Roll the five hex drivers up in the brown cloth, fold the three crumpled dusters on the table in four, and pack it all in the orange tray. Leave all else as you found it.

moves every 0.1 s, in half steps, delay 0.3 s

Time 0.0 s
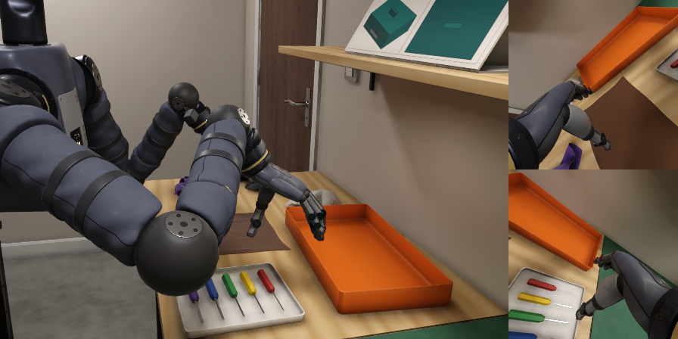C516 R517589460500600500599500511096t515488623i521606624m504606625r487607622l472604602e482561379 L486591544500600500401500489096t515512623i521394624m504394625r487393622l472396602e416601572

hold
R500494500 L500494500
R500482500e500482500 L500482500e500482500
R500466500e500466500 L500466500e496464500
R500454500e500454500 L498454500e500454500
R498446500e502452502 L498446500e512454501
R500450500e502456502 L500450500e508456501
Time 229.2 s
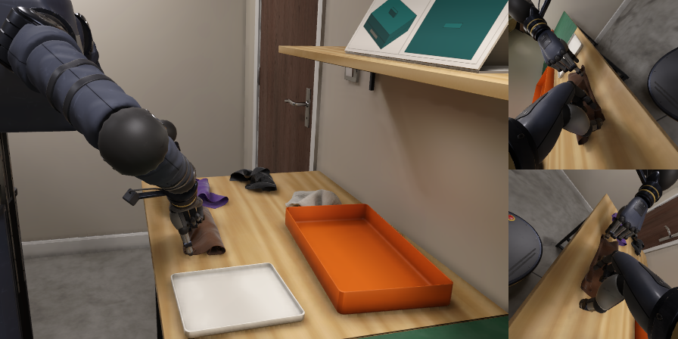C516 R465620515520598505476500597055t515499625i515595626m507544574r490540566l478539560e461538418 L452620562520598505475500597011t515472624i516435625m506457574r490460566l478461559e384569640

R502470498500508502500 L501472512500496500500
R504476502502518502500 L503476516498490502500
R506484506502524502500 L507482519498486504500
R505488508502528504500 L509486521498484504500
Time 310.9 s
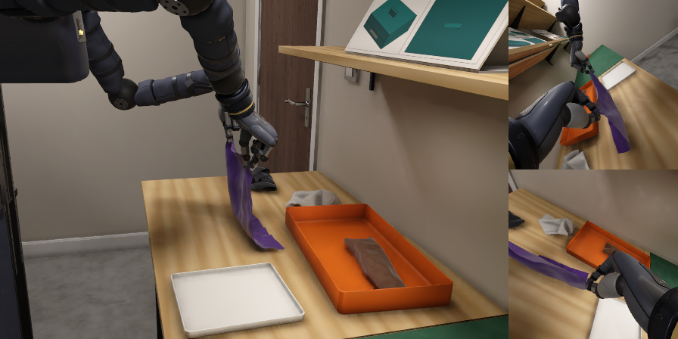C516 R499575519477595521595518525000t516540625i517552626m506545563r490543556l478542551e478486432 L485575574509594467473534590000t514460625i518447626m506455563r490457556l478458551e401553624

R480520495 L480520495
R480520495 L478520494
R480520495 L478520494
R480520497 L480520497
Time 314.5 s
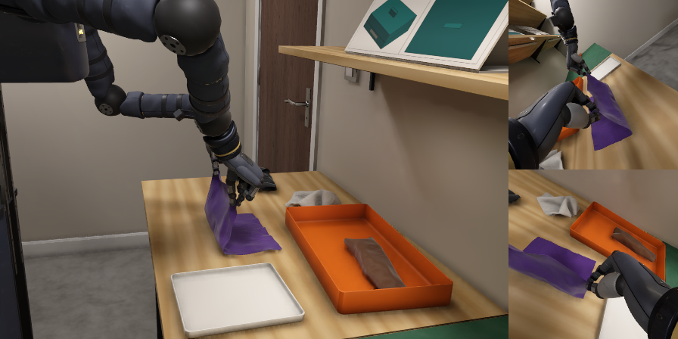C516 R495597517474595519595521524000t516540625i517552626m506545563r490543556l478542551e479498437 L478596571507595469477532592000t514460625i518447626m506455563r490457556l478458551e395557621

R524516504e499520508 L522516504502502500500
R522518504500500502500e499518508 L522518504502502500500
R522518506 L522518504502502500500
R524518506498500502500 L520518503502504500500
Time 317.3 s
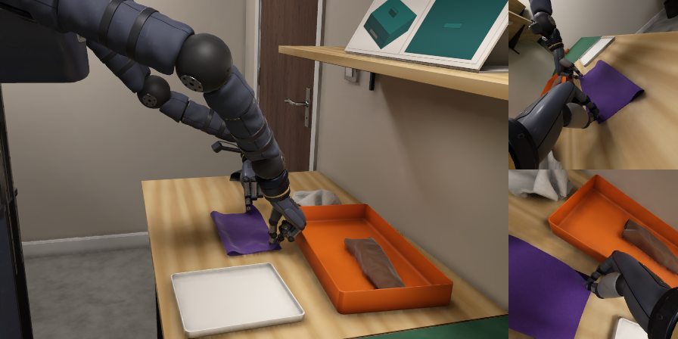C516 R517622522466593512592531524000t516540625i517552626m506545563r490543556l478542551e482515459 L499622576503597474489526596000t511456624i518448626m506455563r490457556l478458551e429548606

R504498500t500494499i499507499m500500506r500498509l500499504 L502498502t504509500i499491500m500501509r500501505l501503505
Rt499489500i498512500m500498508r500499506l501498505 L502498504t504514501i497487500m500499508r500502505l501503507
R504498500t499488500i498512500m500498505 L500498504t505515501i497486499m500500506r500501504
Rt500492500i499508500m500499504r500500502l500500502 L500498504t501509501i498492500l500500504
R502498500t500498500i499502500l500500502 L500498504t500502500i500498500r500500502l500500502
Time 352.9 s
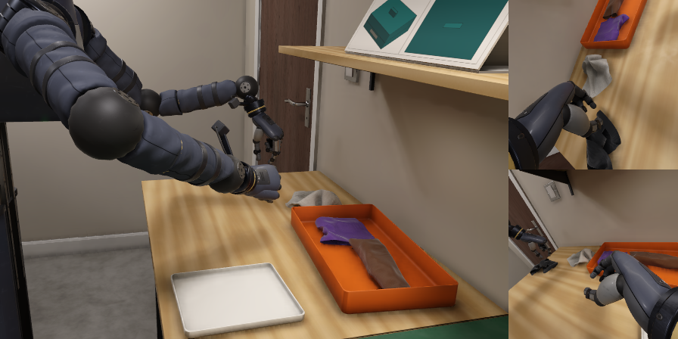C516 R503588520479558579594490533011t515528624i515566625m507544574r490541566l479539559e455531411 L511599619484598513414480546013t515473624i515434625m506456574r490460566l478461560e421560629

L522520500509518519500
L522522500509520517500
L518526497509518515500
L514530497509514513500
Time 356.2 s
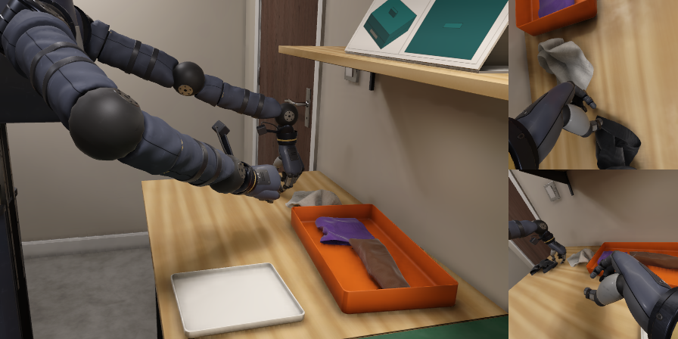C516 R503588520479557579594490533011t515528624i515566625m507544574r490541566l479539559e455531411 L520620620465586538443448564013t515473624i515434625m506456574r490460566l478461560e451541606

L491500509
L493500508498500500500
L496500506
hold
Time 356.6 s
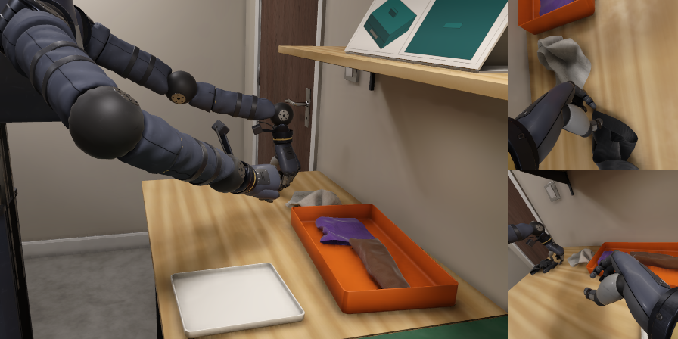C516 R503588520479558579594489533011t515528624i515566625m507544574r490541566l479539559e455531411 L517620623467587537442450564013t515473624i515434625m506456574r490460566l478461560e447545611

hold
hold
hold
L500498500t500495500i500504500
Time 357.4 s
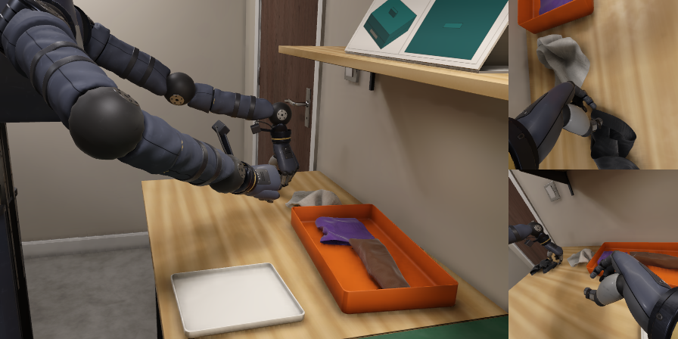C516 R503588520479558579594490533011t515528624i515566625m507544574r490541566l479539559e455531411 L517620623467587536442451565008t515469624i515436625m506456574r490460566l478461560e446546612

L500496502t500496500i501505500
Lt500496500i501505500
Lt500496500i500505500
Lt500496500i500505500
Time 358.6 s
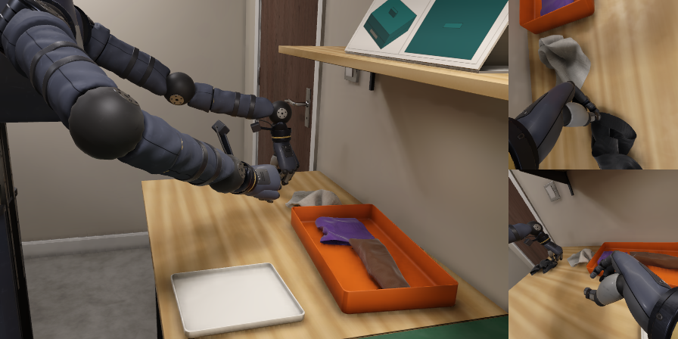C516 R503588520479558579594490533011t515528624i515566625m507544574r490541566l479539559e455531411 L517619624467587536442451565000t515460626i517449626m506456574r490460566l478461560e446546612

Lm500500497r500500497
L498496500m500500497r500500497l501499497
L496490500498500498500m500500497
L496484500496498496500m500500497r500500497l500500498
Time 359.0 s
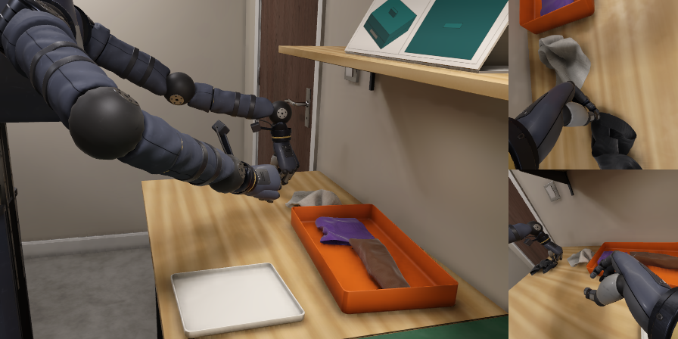C516 R503588520479558579594490533011t515528624i515566625m507544574r490541566l479539559e455531411 L517619624467587536442451565000t513458625i517450625m506456571r490460563l479461557e446546612

L496478502494496496500m500500497r500500497l500500498
L496474502494496496500m500500497l500500498
L494476502494498496500m500500497r500499498l500499498
L494476500494498494500m500500497r500499498
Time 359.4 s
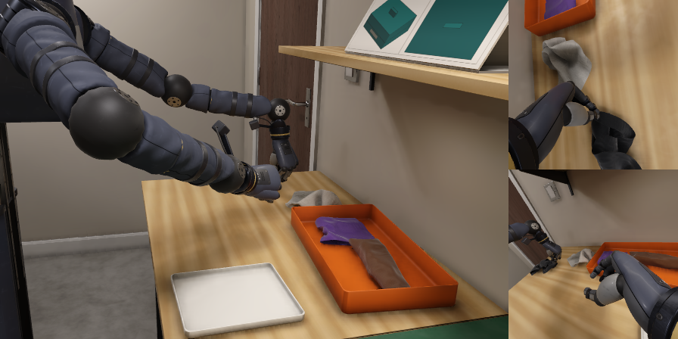C516 R503588520479558579594490533011t515528624i515566625m507544574r490541566l479539559e455531411 L516616623469589534440454565000t513457625i517450625m506456567r490460559l479460554e443548616

L496474502494496494500l500499499
L494476502494496496500m500499498r499499499l500499499
L496476500494498496500l500499499
L496482500494498498500t502500499i500499500m500500503r500499502l500500502
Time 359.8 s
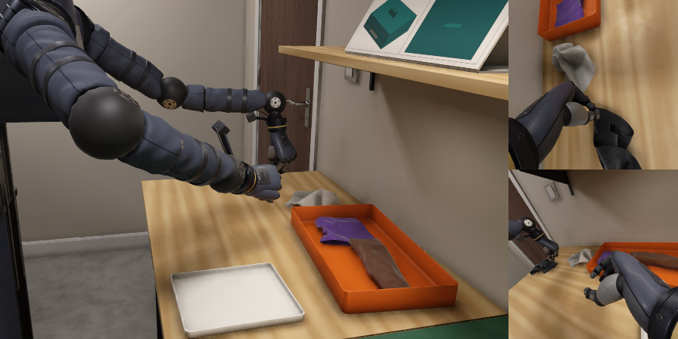C516 R503588520479557579594490533011t515528624i515566625m507544574r490541566l479539559e455531411 L515611624472591530437459566000t513457625i517450625m506456564r490459557l479459552e438551621

L498488502496498498500m500501507r500500505l501501505
L498494500t501501499i500499500m500501508r500501506l501502506
Lt501495497i501505498
L500498500m500500501r500500501l500500501
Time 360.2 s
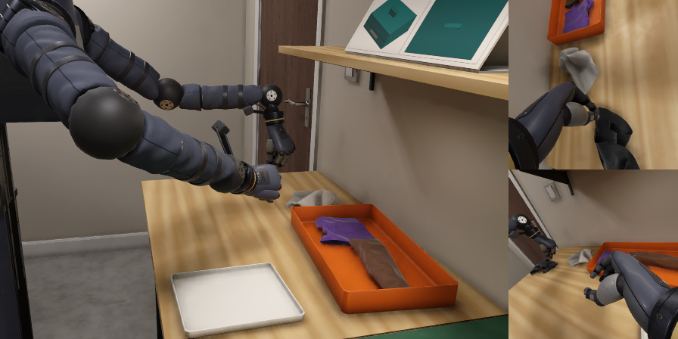C516 R503588520479558579594490533011t515528624i515566625m507544574r490541566l479539559e455531411 L515607624474593526435463566000t514459625i517447626m506456566r490458559l478459554e436551623

Lt501494498m500500498r500499498l500499498
hold
Li500504499m500500498
L502502498t501497499i500502500
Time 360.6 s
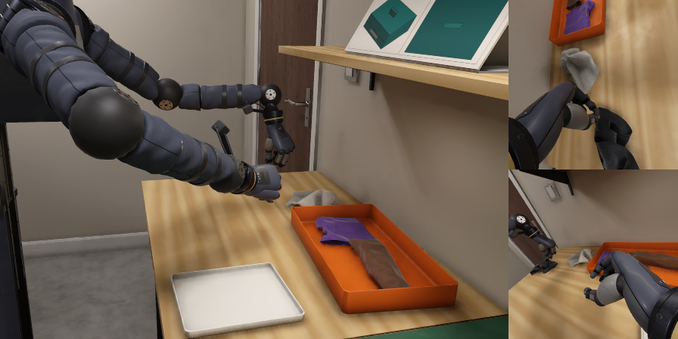C516 R503588520479558579594490533011t515528624i515566625m507544574r490541566l479539559e455531411 L514606624474593526434463566000t514459624i518448625m506456570r490459562l478460556e435552623

L504504498502500502500t501504500i500496501m500500502r500500502l500500501
L506510494504502502500t501511500i499489500m500500505l501502503
L511516493504502504500t500513500i498484501m500500505l500501504
L513520491506502506500i498490499r500500502l501501503
L515520491506504504500t500504500r500500502l500500502
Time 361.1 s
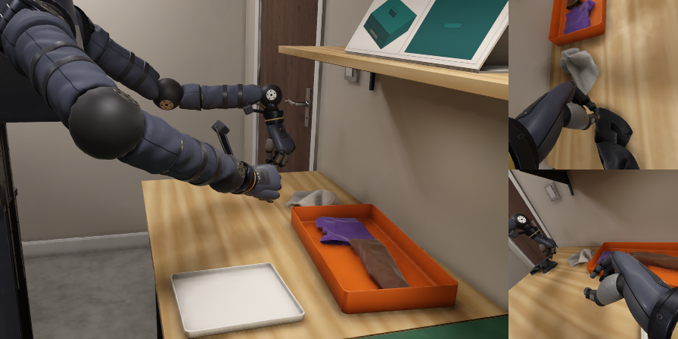C516 R503588520479558579594490533011t515528624i515566625m507544574r490541566l479539559e455531411 L515607623473593527435462566000t514461624i518447626m506456570r490459562l478460556e437551622

L513522489506504504500i499500499m500500501
L513522491506502504500r500501501
L511522493506502504500r500501501
L506522494506502504500
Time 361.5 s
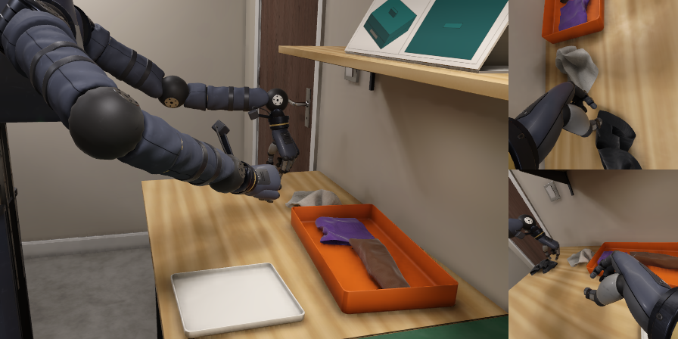C516 R503588520479558579594490533011t515528624i515566625m507544574r490541566l479539559e455531411 L518611622471590531438457566011t514472624i516435626m506456574r490459564l479461559e443548616

L504524496504502502500
L502524498504502502500r500500501
L500522500504502502500
L500516500
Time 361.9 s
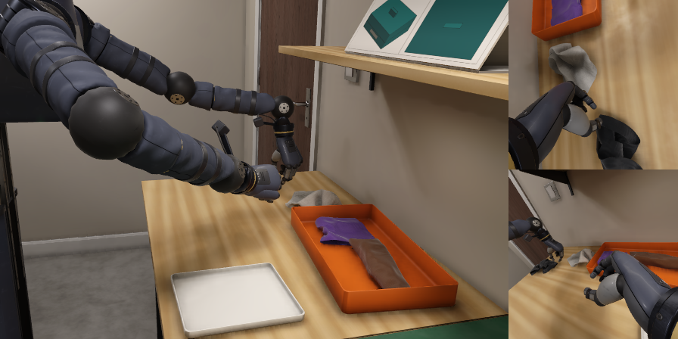C516 R503588520479558579594490533011t515528624i515566625m507544574r490541566l479539559e455531411 L520616620468588535440453565011t515471624i515435626m506456574r490460565l478461560e448544610

hold
L500502500500502500500
hold
L500500500
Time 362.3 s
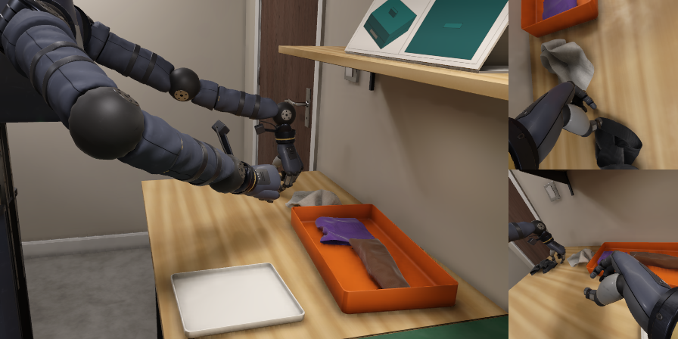C516 R503588520479558579594490533011t515528624i515566625m507544574r490541566l479539559e455531411 L520620620467587537442451564011t515471624i515435626m506456574r490460566l478461560e451542607

hold
hold
L498500504
L493500508
L489500511
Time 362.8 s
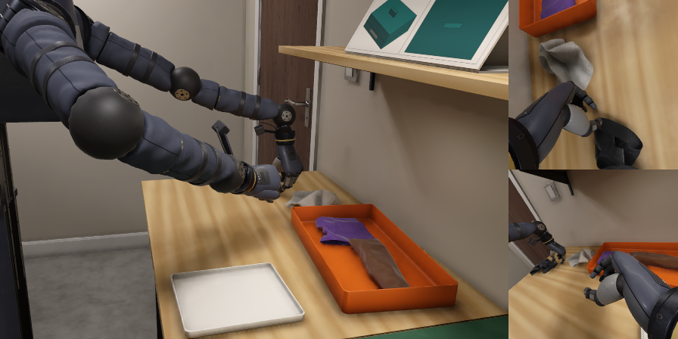C516 R503588520479558579594490533011t515528624i515566625m507544574r490541566l479539559e455531411 L520620620467587537442451565011t515471624i515435626m506456574r490460566l478461560e451541606

L487502513
L487502515
L487500515
L487500515
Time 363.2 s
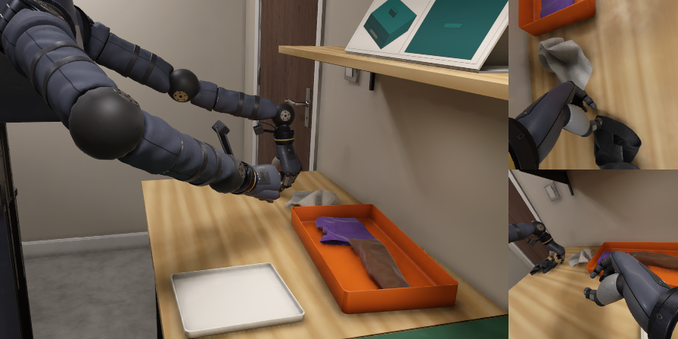C516 R503588520479558579594490533011t515528624i515566625m507544574r490541566l479539559e455531411 L518620622467587537442451565011t515471624i515435626m506456574r490460566l478461560e448545610

L487500515
L489500511
L491500509i500501500
hold
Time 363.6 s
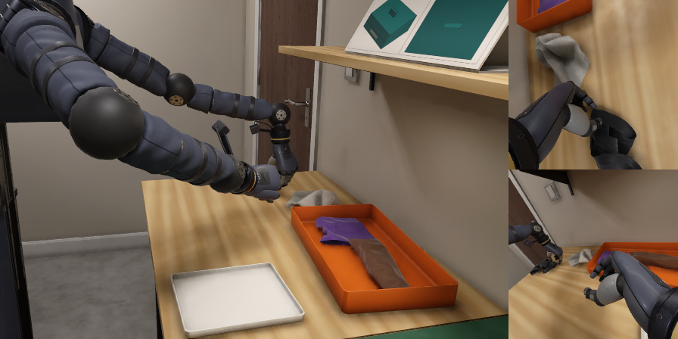C516 R503588520479558579594490533011t515528624i515566625m507544574r490541566l479539559e455531411 L515621625467587537442451565011t515471624i515435626m506456574r490460566l478461560e444547614

hold
hold
hold
L502498498t500496500i500506500
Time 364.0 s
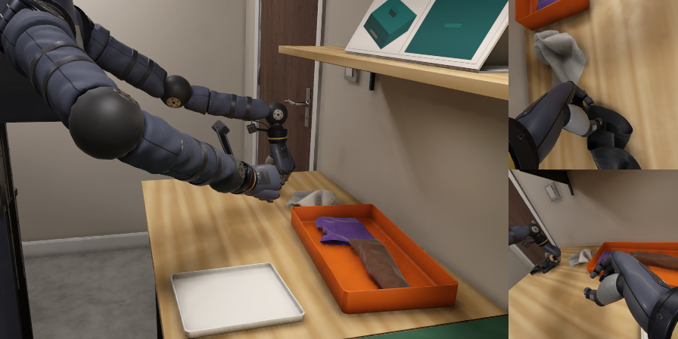C516 R503588520479558579594490533011t515528624i515566625m507544574r490541566l479539559e455531411 L514621627467587537442451565011t515471624i515436626m506456574r490460566l478461560e443548615

L502496496
L504498494t500496500i500506500
L504500494t500496500i501506500
L504500494t500496500i501506500
L504500494t500496500i501507499
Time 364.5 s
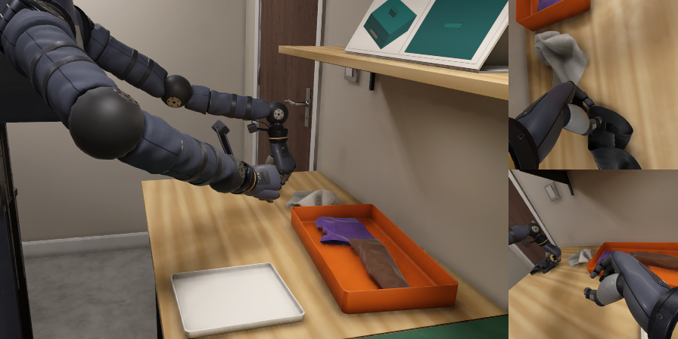C516 R503588520479558579594490533011t515528624i515566625m507544574r490541566l479539559e455531411 L515620626467587537442451565004t515468624i516441626m506456574r490460566l478461560e444548614

Lt500496500i501507499
Lt500496500i501505499
Lt500495500i500504499
Lt500494500
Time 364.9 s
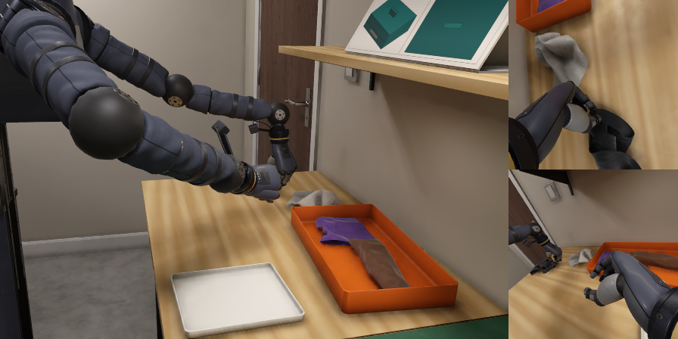C516 R503588520479558579594490533011t515528624i515566625m507544574r490541566l479539559e455531411 L515620625467587537442451565000t515464624i517448625m506456574r490460566l478461560e445547613

Lt500493500
Lt501494498
Lt501486495i502513495m500500498r500500498l500500498
Lt503479491i504520491m500500497r500500497l501500497
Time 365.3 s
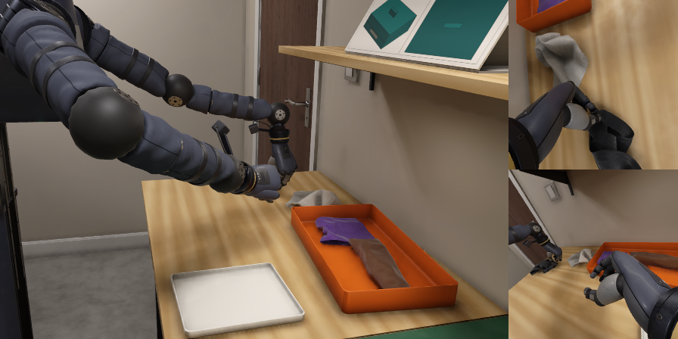C516 R503588520479558579594490533011t515528624i515566625m507544574r490541566l479539559e455531411 L515620625467587537442451565000t515462626i516448626m506456574r490460566l478461560e445547613

Lt502476490i504522490m500500497
Lm500500497r500500497l501499497
Lm500500497r500500497
L500498500m500500497l501500498
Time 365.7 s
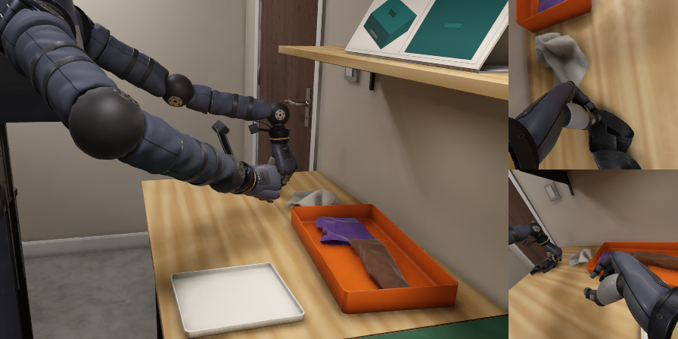C516 R503588520479558579594490533011t515528624i515566625m507544574r490541566l479539559e455531411 L515620625467587537442451565000t515462625i517449625m506456572r490460564l479461557e445547613

L498494500498498498500t503477491m500500497r500500497l500500498
L498488500m500500497l500500498
L494484500496498496500m500500497r500499497l500500498
L492478499494498496500m500500497l500499498
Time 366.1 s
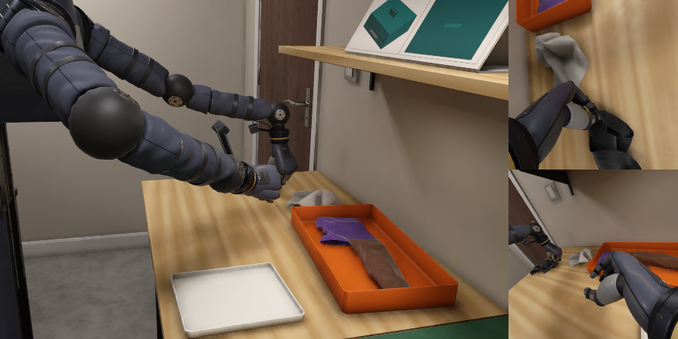C516 R503588520479557579594490533011t515528624i515566625m507544574r490541566l479539559e455531411 L515620625467587536442451565000t515461625i517449626m506456568r490460560l479460555e444548614

L490472499492498493500m500500497r500499498
L490464497490496493500m500499498
L486460499491494491500m500499498r499499499l500499499
L486456499491494491500r499499499
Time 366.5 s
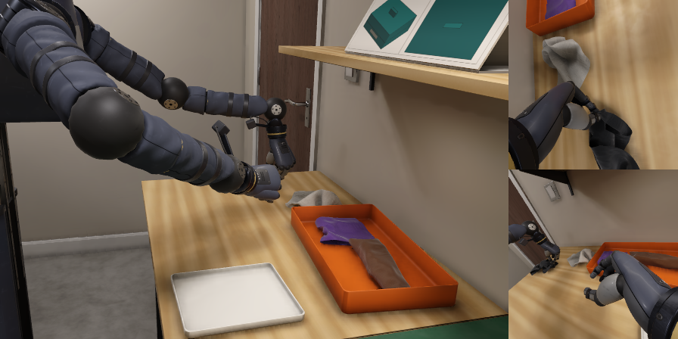C516 R503588520479558579594490533011t515528624i515566625m507544574r490541566l479539559e455531411 L514615624470590533439456566000t515461625i517449626m506456564r490459558l479459552e439551619

L484452497489496489500
L484450497489496489500r500499499e466506534
L482450497489494491500
L484452493489494491500
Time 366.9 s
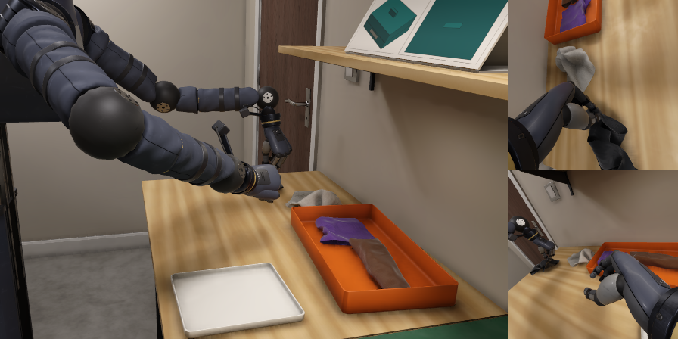C516 R503588520479557579594490533011t515528624i515566625m507544574r490541566l479539559e455531411 L512606624476594525434465566000t515461625i517449625m506455562r490458556l478458551e431554625

L485454487489496491500
L485454485491496491500
L483454481492496493500
L483456479492496493500
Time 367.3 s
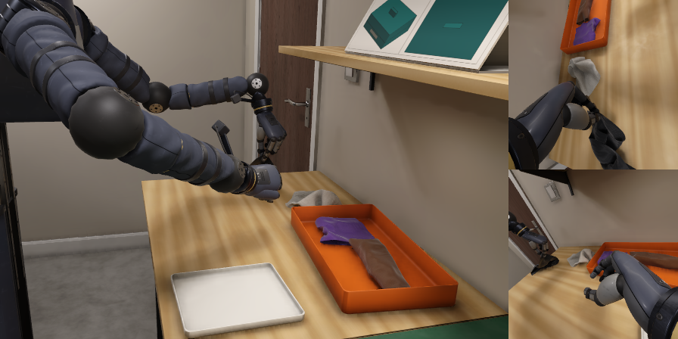C516 R503588520479558579594490533011t515528624i515566625m507544574r490541566l479539559e455531411 L508596622482597517429476566000t515461625i517449625m506455562r490457556l478458551e424556631

L484458477493496491500
L483458479493496491500
L483458479492496493500
L484456477492498493500
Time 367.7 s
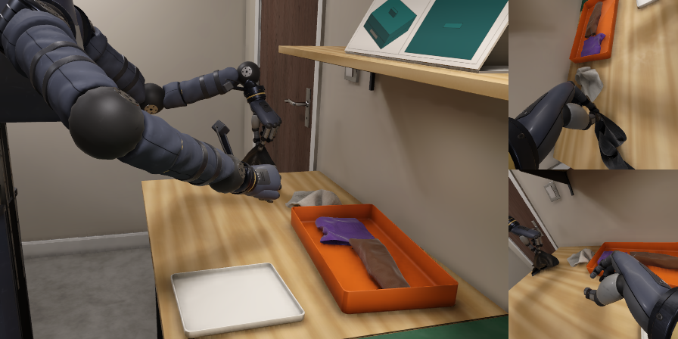C516 R503588520479558579594490533011t515528624i515566625m507544574r490541566l479539559e455531411 L505586617488599511426484565000t515461625i517449625m506455562r490457556l478458551e420557633

L484456477492498493500
L486456477492496493500
L484458477492496493500
L484458477492496493500
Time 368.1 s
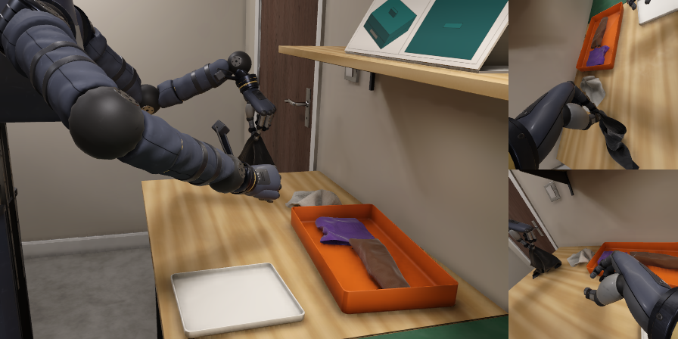C516 R503588520479558579594490533011t515528624i515566625m507544574r490541566l479539559e455531411 L502577612494600506424491564000t515461625i517449625m506455562r490457556l478458551e417558634

L484458475493496491500
L486458473494498494500
L486460471494500494500
L488460469494500494500
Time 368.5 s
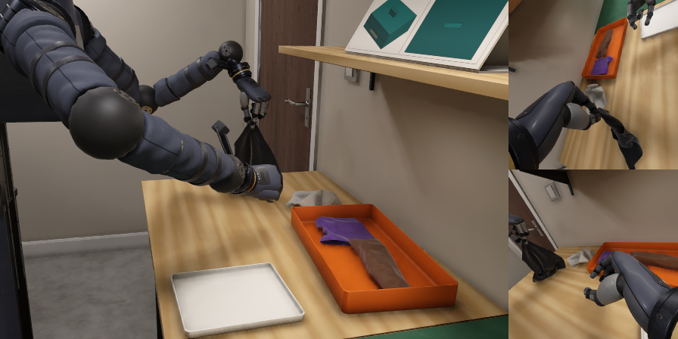C516 R503588520479558579594490533011t515528624i515566625m507544574r490541566l479539559e455531411 L499568607499600501421499562000t515461625i517450625m506455562r490457556l478458551e415559635

L488462469496500496500
L488462467496500496500
L488464465494500496500
L488464467494500496500
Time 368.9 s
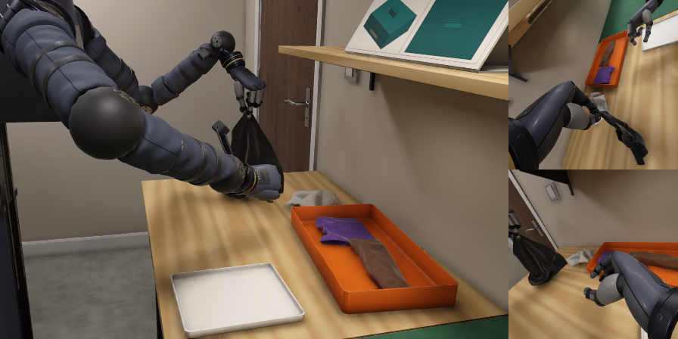C516 R503588520479558579594490533011t515528624i515566625m507544574r490541566l479539559e455531411 L496559600504600497421504562000t515461625i517450625m506455562r490457556l478458551e416558634

L488464467496500496500
L490464469496500496500
L490468471496500496500
L492472475496500496500
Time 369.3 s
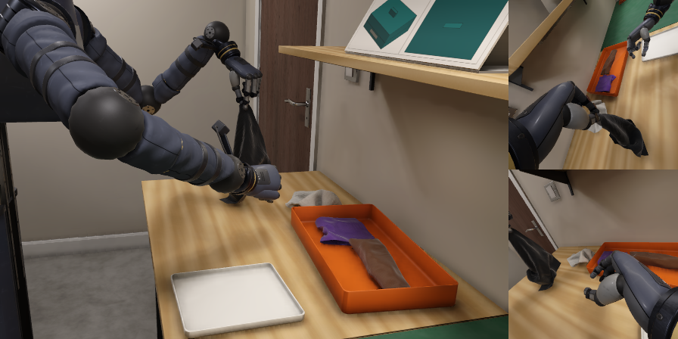C516 R503588520479558579594490533011t515528624i515566625m507544574r490541566l479539559e455531411 L494552593507600494422509561000t515461625i517450625m506455562r490457556l478458551e418558633

L493478479e513502489
L493482483498500498500
L495486488498500498500
L497490492
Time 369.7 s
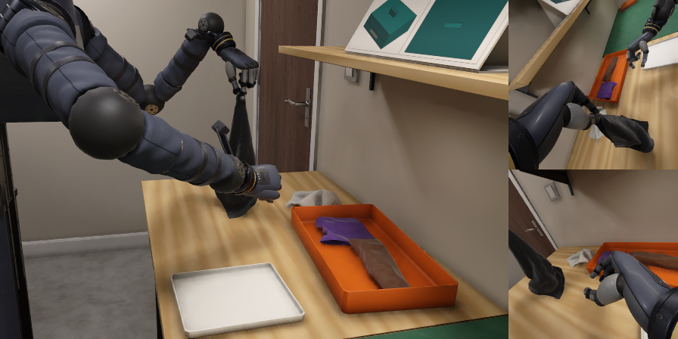C516 R503588520479558579594490533011t515528624i515566625m507544574r490541566l479539559e455531411 L492546587510599492422513561000t515461625i517450625m506455562r490457556l478458551e421558631

L498494496
L498496498
hold
L500500500
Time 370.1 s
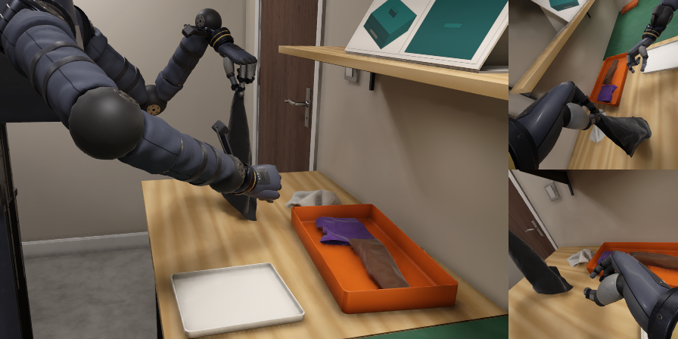C516 R503588520479558579594490533011t515528624i515566625m507544574r490541566l479539559e455531411 L492543585511599491422514561000t515461625i517450625m506455562r490457556l478458551e422557631

hold
hold
hold
hold
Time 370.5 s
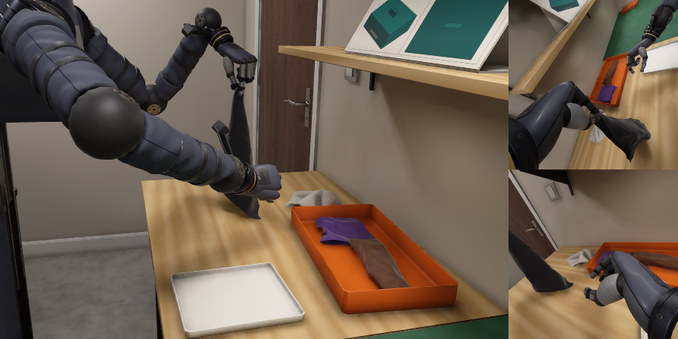C516 R503588520479558579594490533011t515528624i515566625m507544574r490541566l479539559e455531411 L492543585511599491422514561000t515461625i517450625m506455562r490457556l478458551e423557630

hold
hold
hold
hold
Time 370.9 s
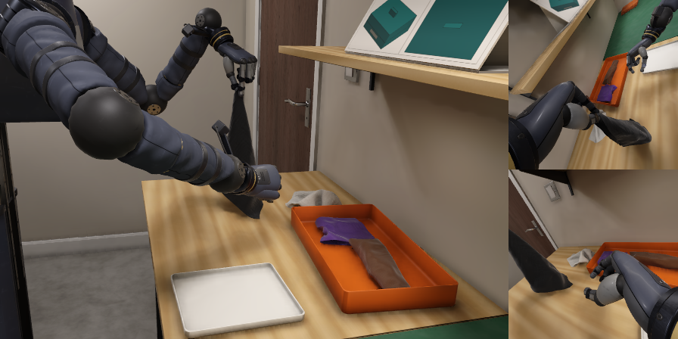C516 R503588520479558579594490533011t515528624i515566625m507544574r490541566l479539559e455531411 L492543585511599491422514561000t515461625i517450625m506455562r490457556l478458551e422557630

hold
hold
hold
hold
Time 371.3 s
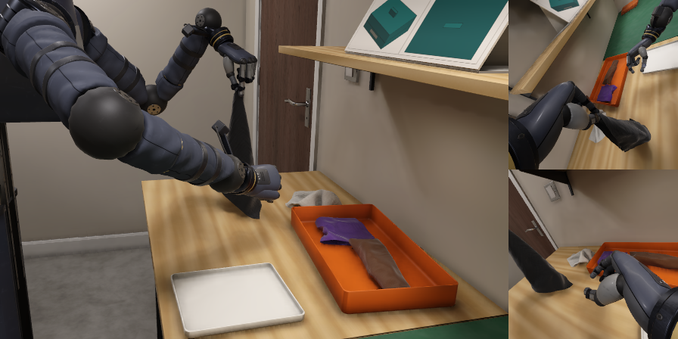C516 R503588520479558579594490533011t515528624i515566625m507544574r490541566l479539559e455531411 L492543585511599491422514561000t515461625i517450625m506455562r490457556l478458551e422557631

hold
hold
hold
hold
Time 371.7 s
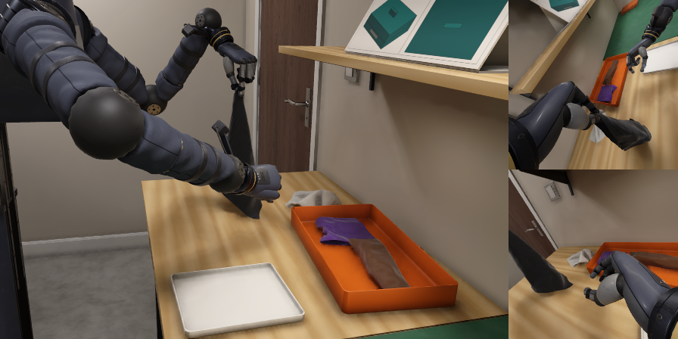C516 R503588520479558579594490533011t515528624i515566625m507544574r490541566l479539559e455531411 L492543585511599491422514561000t515461625i517450625m506455562r490457556l478458551e422557631

hold
hold
hold
hold
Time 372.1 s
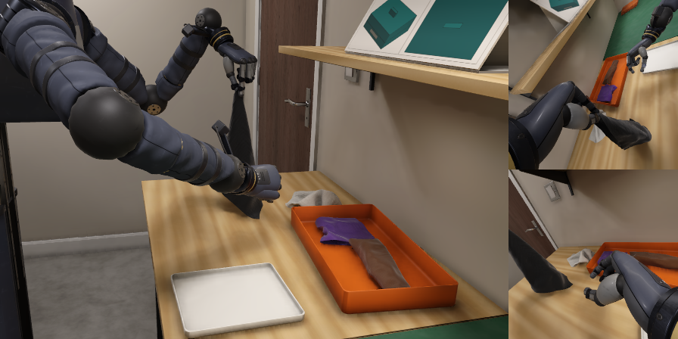C516 R503588520479558579594490533011t515528624i515566625m507544574r490541566l479539559e455531411 L492543585511599491422514561000t515461625i517450625m506455562r490457556l478458551e422557631

hold
L500498498500502500500
L498498498500504498500
L498498496500506498500
L498496496500508500500
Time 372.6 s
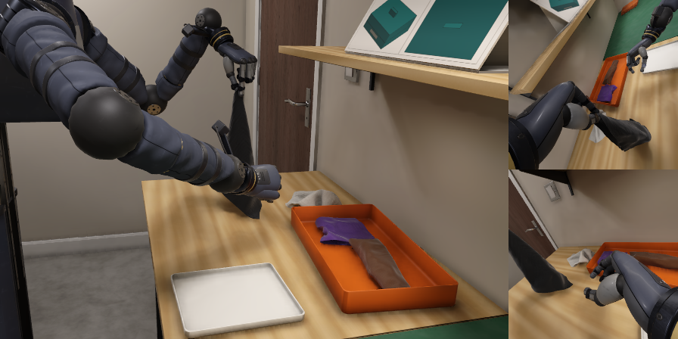C516 R503588520479558579594490533011t515528624i515566625m507544574r490541566l479539559e455531411 L492543585511599491422514561000t515461625i517450625m506455562r490457556l478458551e423557630

L498494494502512500500
L499494492502516498500
L497492490504518498500
L497490488504522498500
